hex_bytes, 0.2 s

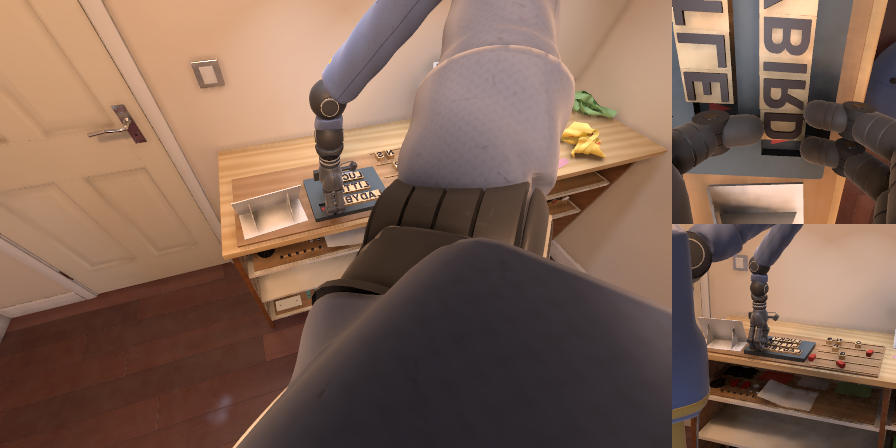R -19 671 624, 0 100 1, 27 1 -96, 28, tips 0 -27 159, 15 24 160, -15 24 160. Base. Head -59 51. Camera 709, 0 78 63, 100 0 0

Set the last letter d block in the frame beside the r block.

7FB7FD80E800800800E8D800800800800800800800800800800800800800800
